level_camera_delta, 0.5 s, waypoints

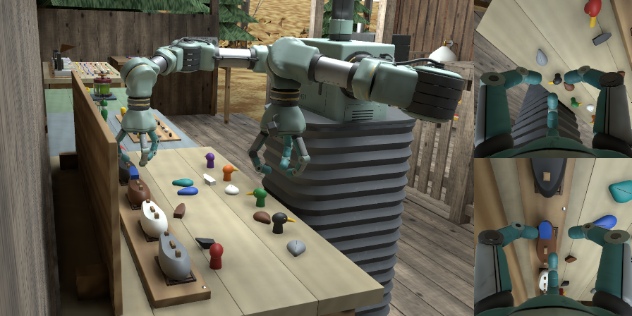R -257 402 1301, -1 100 -1, 100 1 -8, 52, tips 0 -34 135, 30 17 136, -30 17 136. L 104 322 996, 0 100 0, -98 0 -19, 39, tips 0 28 132, 23 -14 132, -24 -14 133. Base. Camera 507, 1 28 96, 100 -4 0

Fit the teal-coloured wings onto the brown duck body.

R592546592501424499501t500500500i501500500m499500500 L500500501500500500501t500500500i500500500m500500500 B500500500
